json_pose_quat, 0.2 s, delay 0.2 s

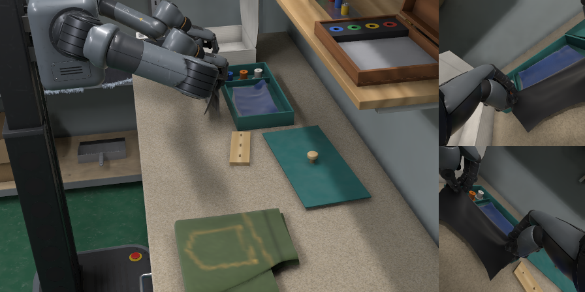R 473 98 942, 14 8 -99, 96 24 15, 0, tips 18 37 124, 24 52 125, 6 46 124, -14 43 57. L 481 287 945, 15 2 -99, -98 -9 -15, 0, tips 19 -43 121, 24 -58 125, 6 -51 122, -14 -43 56. Base. Camera 153 -1648 1805, 15 84 -53, 98 -20 -3
{"right": {"position": [0.473, 0.098, 0.942], "rotation": [0.029, 0.614, 0.785, 0.075], "gripper": 0.000, "thumb": [0.018, 0.037, 0.124], "index": [0.024, 0.052, 0.125], "middle": [0.006, 0.046, 0.124], "ring": [-0.014, 0.043, 0.057]}, "left": {"position": [0.481, 0.287, 0.945], "rotation": [0.059, -0.736, 0.672, -0.050], "gripper": 0.000, "thumb": [0.019, -0.043, 0.121], "index": [0.024, -0.058, 0.125], "middle": [0.006, -0.051, 0.122], "ring": [-0.014, -0.043, 0.056]}, "base": [0.000, 0.000, 0.000]}

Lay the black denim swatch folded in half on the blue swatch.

{"right": {"position": [0.478, 0.082, 0.944], "rotation": [0.030, 0.598, 0.796, 0.084], "thumb": [0.021, 0.068, 0.110], "index": [0.022, 0.033, 0.118], "middle": [0.006, 0.033, 0.116], "ring": [-0.013, 0.043, 0.056]}, "left": {"position": [0.487, 0.271, 0.947], "rotation": [0.070, -0.741, 0.665, -0.057], "thumb": [0.021, -0.065, 0.110], "index": [0.023, -0.043, 0.119], "middle": [0.006, -0.044, 0.118], "ring": [-0.013, -0.043, 0.056]}}
